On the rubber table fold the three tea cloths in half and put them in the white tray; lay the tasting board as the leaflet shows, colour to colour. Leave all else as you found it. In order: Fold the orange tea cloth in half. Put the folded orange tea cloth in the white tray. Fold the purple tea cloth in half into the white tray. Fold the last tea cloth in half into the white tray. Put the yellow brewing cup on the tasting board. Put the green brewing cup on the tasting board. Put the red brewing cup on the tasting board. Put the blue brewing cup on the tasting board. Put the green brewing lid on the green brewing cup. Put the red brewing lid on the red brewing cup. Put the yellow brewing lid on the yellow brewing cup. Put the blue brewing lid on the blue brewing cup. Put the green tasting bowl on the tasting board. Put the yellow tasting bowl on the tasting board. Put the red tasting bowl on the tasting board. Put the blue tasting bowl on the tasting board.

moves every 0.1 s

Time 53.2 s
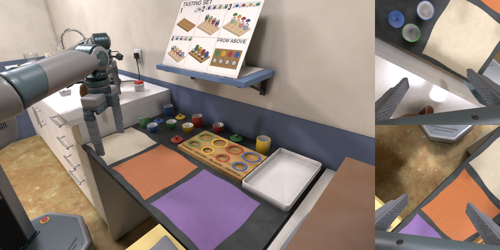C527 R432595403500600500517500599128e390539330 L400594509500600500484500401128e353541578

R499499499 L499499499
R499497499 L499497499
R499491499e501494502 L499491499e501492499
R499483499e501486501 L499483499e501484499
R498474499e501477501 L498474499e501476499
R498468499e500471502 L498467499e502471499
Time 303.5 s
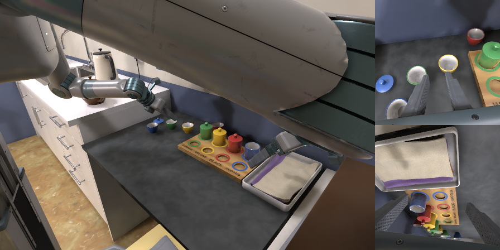C527 R558611395475580554409500458127e530520295 L473618496547573549572500431036e360567483

L459513544500491500500
L460512544500491501500
L462511545500491501500
L465511546500491501500e480482514
L469510546499491500500
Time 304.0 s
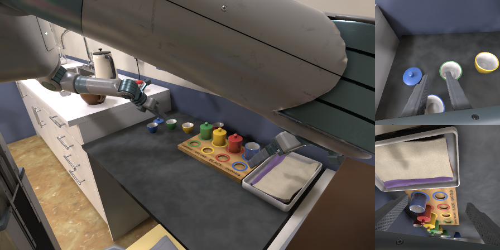C527 R558611395475580554409500458127e530520296 L458623514540574554580500441036e348559487

L472510544499492501500
L477508539500493501500
L480507533500494501500
L485505526
L489503519500497500500
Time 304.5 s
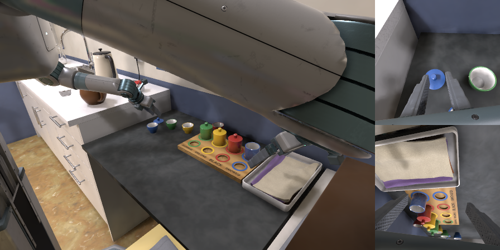C527 R558611395475580554409500458127e530520296 L450626529535574557585500447036e344554491

L492502512
hold
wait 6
L500499499
hold
hold
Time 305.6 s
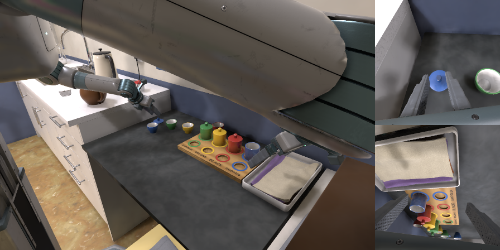C527 R558611395475580554409500458127e530520296 L449627531534574557586500449036e343553492

hold
L501506502
L504512505
L506518508e512508499
L507519510e514508499
L506517509e513507499
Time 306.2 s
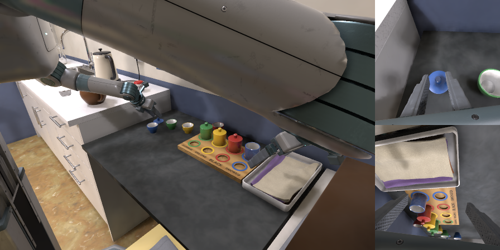C527 R558611395475580554409500458127e530520295 L450632534534574557586500449036e346555491

L504513506
hold
hold
L499500500
hold
hold
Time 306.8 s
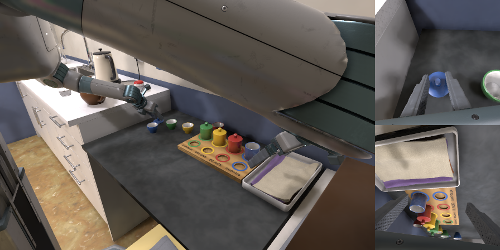C527 R558611395475580554409500458127e530520295 L451636535534574557586500449036e348557491

L499499499500500500497
hold
L500499499500500500497
L500499500500500500497
L500499500500500500497
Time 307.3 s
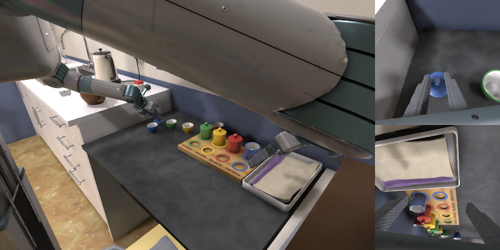C527 R558611395475580554409500458127e530520295 L451636535534574557586500449030e348557491

L499499499500500500497
L499499499500500500497
L499499499500500500497
L499499500500500500497
L499499500500500500497
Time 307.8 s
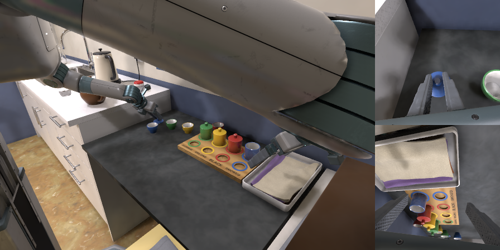C527 R558611395475580554409500458127e530520295 L451636535534575557586500449021e348557491

L499499500500500500497
L500499499500500500497
L500499499500500500497
L500499499500500500497
L499499499500500500497
L499499499500500499497
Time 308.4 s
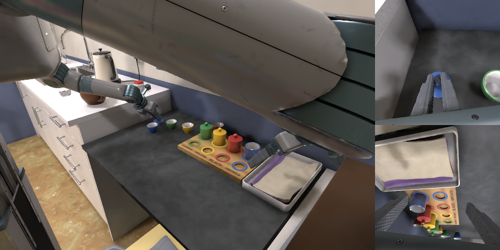C527 R558611395475580554409500458127e530520295 L452636535534575557586500449015e348557491

hold
L499499499500500500497
L499499499500500500497
L499499499500500500497
L500499499500500500497
L500499500500500500497
L500499500500500500497
hold
L499499500501500500497
L499499499501500500497
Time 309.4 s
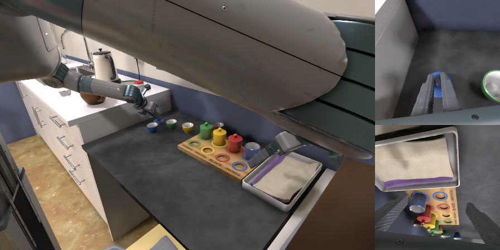C527 R558611395475580554409500458127e530520295 L452636535534574557586500449015e348557491

L499496499500500500497
L499493499
L499486500
L499480499500500500497
L501474496500500500497
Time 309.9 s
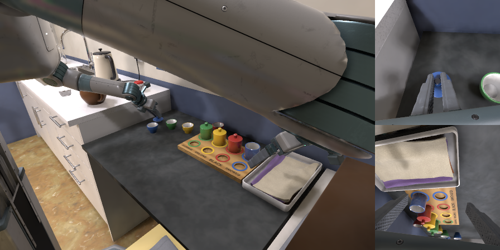C527 R558611395475580554409500458127e530520295 L451631535534575557586500449015e347555492

L503468491500502500497e498489511
L507468485500503500497e499490511
L511473478501506500497
L517480467500508500497
L522485458500509500500
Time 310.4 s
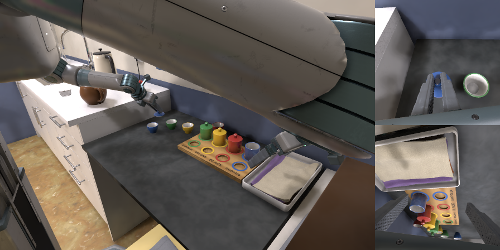C527 R558611395475580554409500458127e530520295 L456621527538575555582500443015e347552495

L528489449500510500500
L532491444500510499500e521520486
L535492441500510499500e525522485
L536492441500511499497
L536493444500511500497
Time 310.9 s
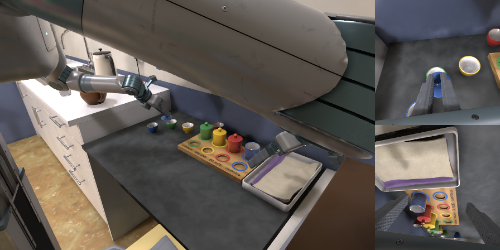C527 R558611395475580554409500458127e530520295 L469618505545574549573500432015e354560490

L535494446500510500500
L536493448500509500500e533521482
L535493448500509500497e535519482
L536493449500510500497e536518483
L536494450500510499497e536517481
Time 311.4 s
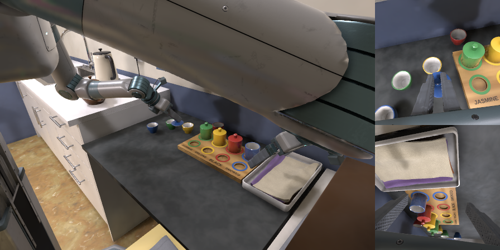C527 R558611395475580554409500458127e530520295 L484616484551574543564501423015e367568482

L537495450499510499500e537516480
L537495451499509499497e539514480
L539494452500509500497
L539495453500509500497
L540496453500509500497
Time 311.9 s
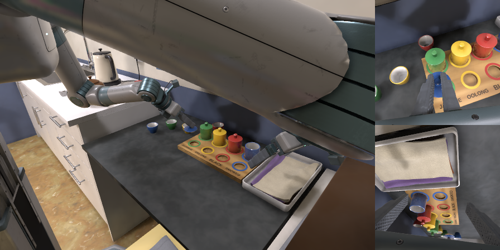C527 R558611394475580554409500458127e530520295 L500614465556574536553500415015e382575474

L542496453500508500500
L543496453500508499497e546506475
L543496453499507499497e547504476
L543496454499508500497e546501476
L543496455499508500497e546500475
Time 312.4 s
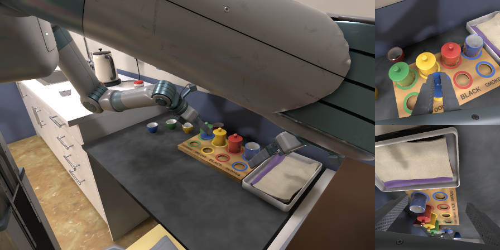C527 R558611394475580554409500458127e530520295 L518613446560574529544500410015e400577464

L543496456500508500497e545498475
L541497457500508499497e543496476
L541497461500507499497e542494477
L542498466500506500497e542492479
L544498474499505500497e543490481
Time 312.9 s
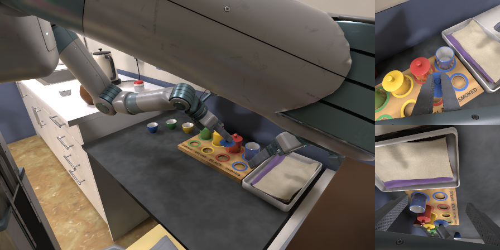C527 R558611394475580554409500458127e530520295 L534613432562574524536500407015e417576454

L546499482499505500497e543487485
L545499492500504499497e539485490
L540499500500504499497
L532500506
L525501511
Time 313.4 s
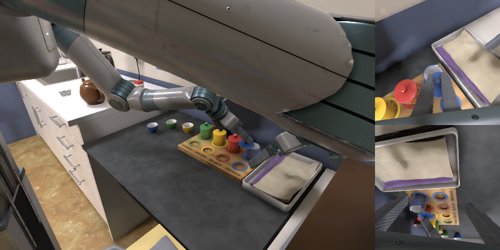C527 R558611394475580554409500458127e530520295 L553613429564574521531500405015e432571450

L520502512499501500497
L517503513500501500497
L513504512500501500497
L509504510500501500497
L506502507500500500497
